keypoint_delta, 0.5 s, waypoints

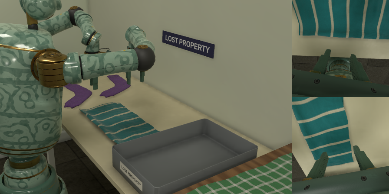R -43 492 1435, -1 100 -1, 84 1 55, 60. L -227 494 1379, -1 100 1, 38 1 -93, 46. Base. Camera 704, 0 37 93, 100 -1 0

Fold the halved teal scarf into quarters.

R501500530501501502501499502 L510499476514499504491500493 B500500500
